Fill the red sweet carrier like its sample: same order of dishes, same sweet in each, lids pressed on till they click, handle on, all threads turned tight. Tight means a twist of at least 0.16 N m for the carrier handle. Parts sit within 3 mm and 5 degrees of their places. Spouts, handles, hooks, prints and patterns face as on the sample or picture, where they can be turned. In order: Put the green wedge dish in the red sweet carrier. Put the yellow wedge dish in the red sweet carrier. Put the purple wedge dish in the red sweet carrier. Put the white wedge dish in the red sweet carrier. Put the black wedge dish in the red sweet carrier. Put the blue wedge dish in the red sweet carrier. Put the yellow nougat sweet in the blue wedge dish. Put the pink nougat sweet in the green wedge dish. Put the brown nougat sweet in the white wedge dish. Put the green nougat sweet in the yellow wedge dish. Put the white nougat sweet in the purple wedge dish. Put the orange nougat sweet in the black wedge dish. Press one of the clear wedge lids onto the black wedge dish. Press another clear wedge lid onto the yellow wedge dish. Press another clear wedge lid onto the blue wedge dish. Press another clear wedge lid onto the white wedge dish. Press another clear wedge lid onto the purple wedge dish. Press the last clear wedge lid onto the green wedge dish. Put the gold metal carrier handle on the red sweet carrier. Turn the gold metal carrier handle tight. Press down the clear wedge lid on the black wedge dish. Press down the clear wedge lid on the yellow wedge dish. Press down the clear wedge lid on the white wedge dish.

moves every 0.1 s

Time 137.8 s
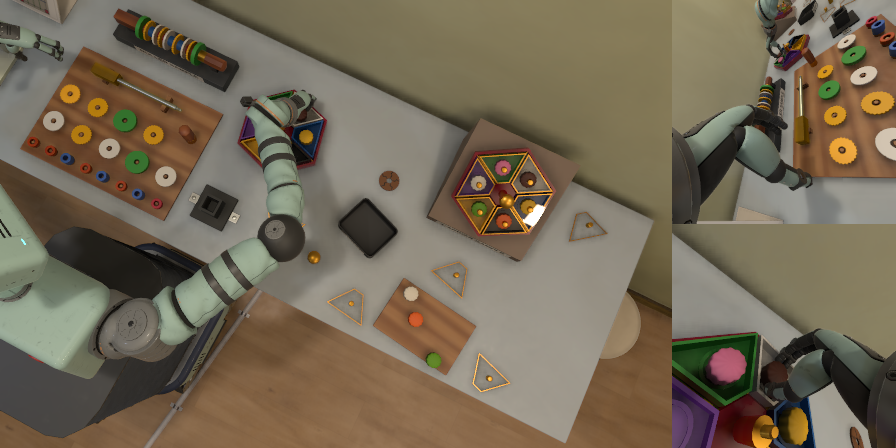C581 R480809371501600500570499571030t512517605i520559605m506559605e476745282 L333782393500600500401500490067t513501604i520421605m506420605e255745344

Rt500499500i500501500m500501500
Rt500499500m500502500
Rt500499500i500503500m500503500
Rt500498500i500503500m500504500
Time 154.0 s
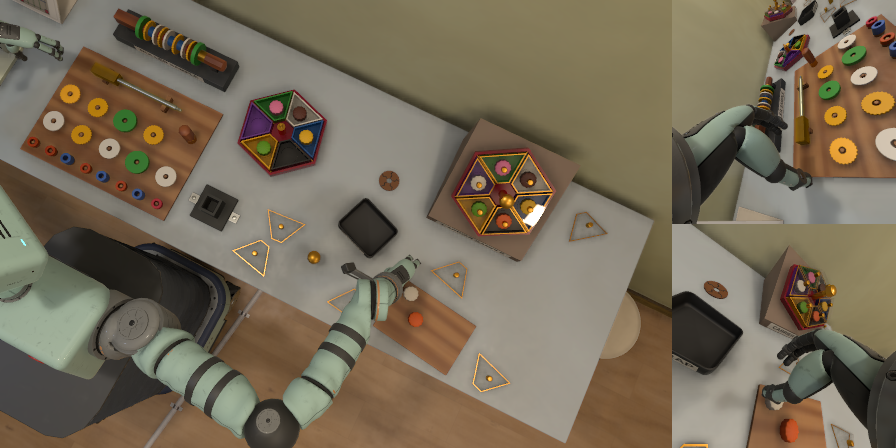C581 R539791268499600501586500552041t513513605i520566605m505566605e475724200 L333782393500600500401500490067t513501604i520421605m506420605e255745344

R535513466499516499500
R526523475499512499500
R515524486500507500500
R506519495
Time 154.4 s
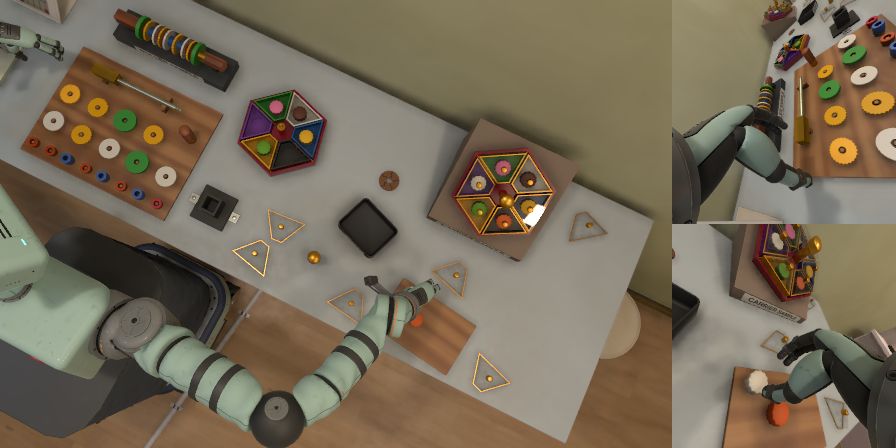C581 R548800259499600500593501538041t513513605i520566605m505566605e477725203 L333782393500600500401500490067t513501604i520421605m506420605e255745344

R501510499
R500502499
hold
hold
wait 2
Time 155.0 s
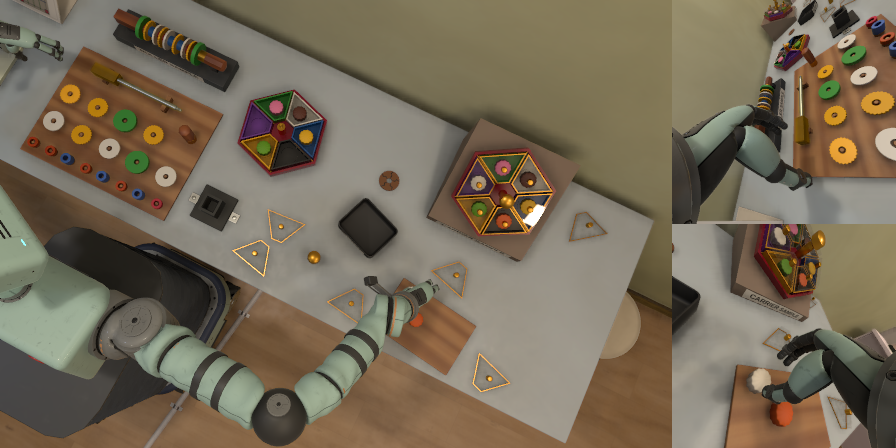C581 R548801259500600500593500538041t513513605i520566605m505566605e478726204 L333782393500600500401500490067t513501604i520421605m506420605e255745344

R500504499
R500510498
R500516498
R500520498500499499500
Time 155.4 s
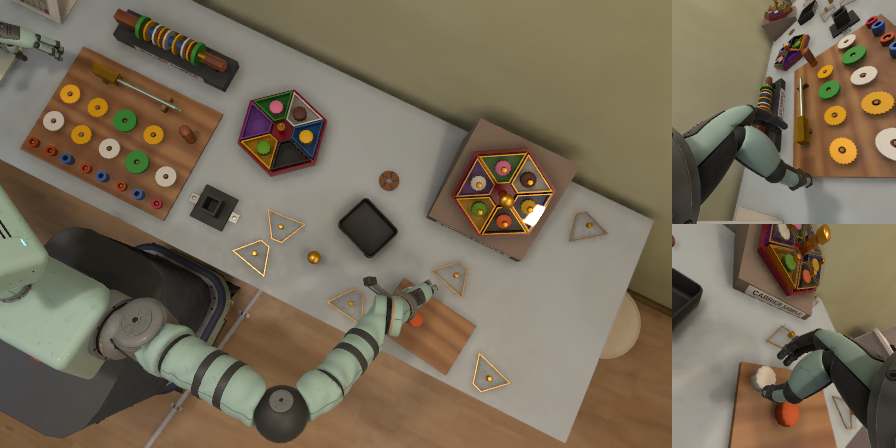C581 R548806259500600500593500538041t513513605i520566605m505566605e479726206 L333782393500600500401500490067t513501604i520421605m506420605e255745344

R501517498
R500512499500500500500
R500506498
hold
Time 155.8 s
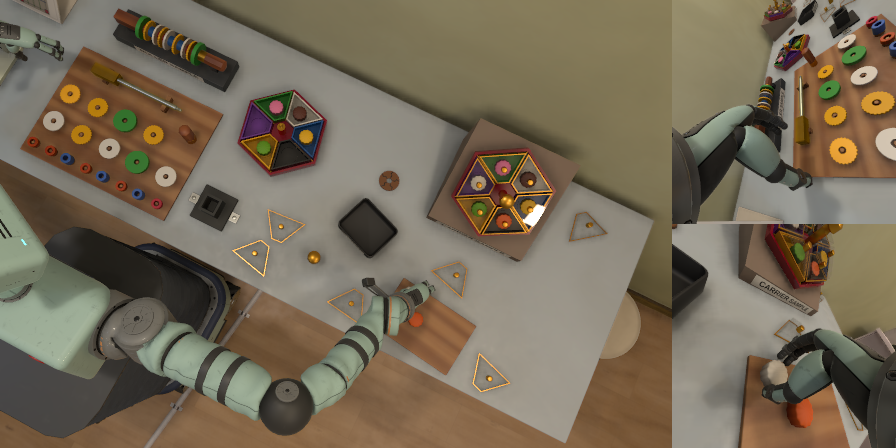C581 R548812258500600500592500539041t513513605i520566605m505566605e480728208 L333782393500600500401500490067t513501604i520421605m506420605e255745344

R500499499
Rt500504500i500497500m500497500
Rt500506500i500495500m500495500
Rm500495500
Rt500505500i500495500m500495500
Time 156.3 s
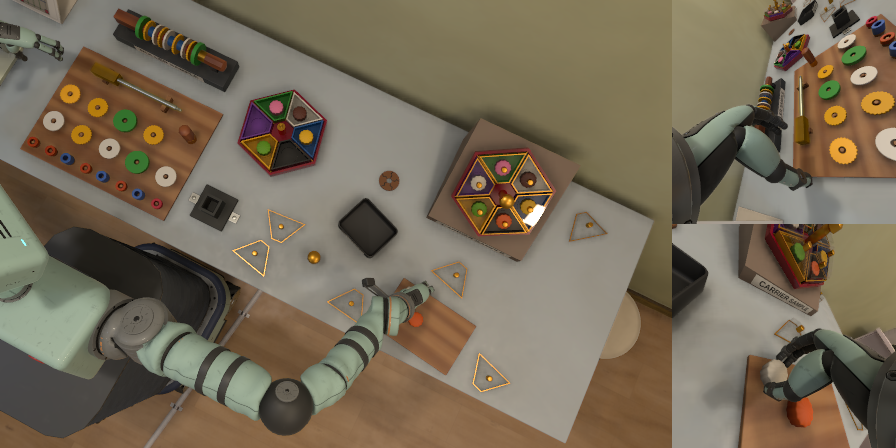C581 R548812258500600500592500539032t513518605i520562605m505562606e480728208 L333782393500600500401500490067t513501604i520421605m506420605e255745344

Rt500500499i500495500m500495500
Rt500501500i500499500m500499500
Rt500507499i500499500m500498499
Rt501510499
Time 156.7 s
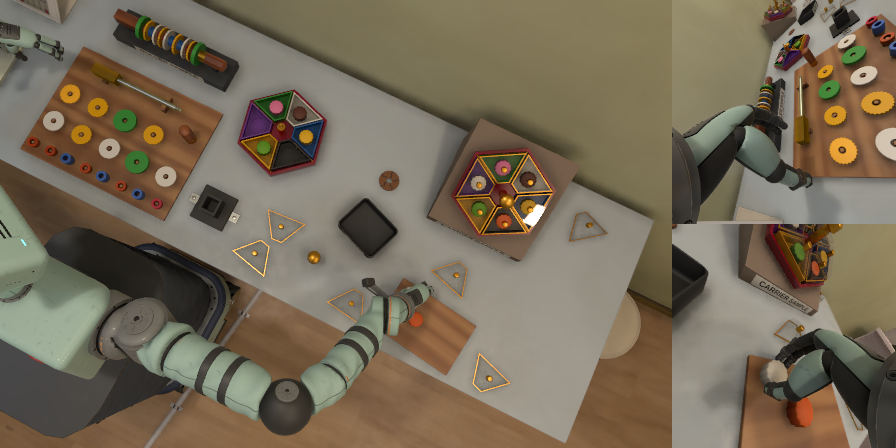C581 R548812258500600500592500539030t513518605i520561605m505561606e480728208 L333782393500600500401500490067t513501604i520421605m506420605e255745344

Ri500497499m500497498
Rm500495498
Ri499496499m500495499
hold
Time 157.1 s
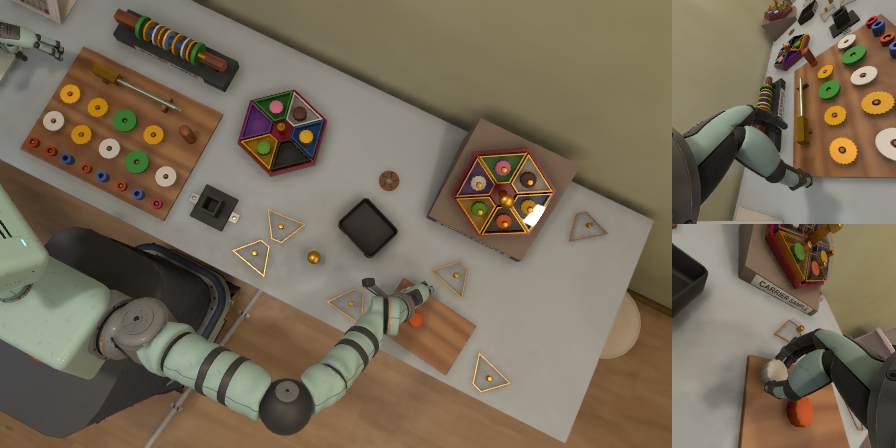C581 R548812258500600500592500539029t513519605i520561605m505561605e480728208 L333782393500600500401500490067t513501604i520421605m506420605e255745344

hold
R501491499
R500481499
R499468500
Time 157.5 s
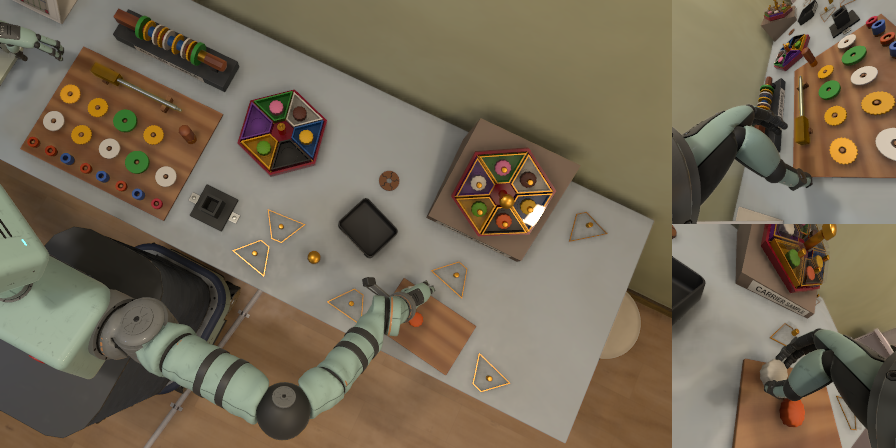C581 R548806259500600500592500538029t513519605i520561605m505560605e479727206 L333782393500600500401500490067t513501604i520421605m506420605e255745344

R496457503
R484460516500498500500
R472470529500496500500e497500496
R465484538500496501500e502503503
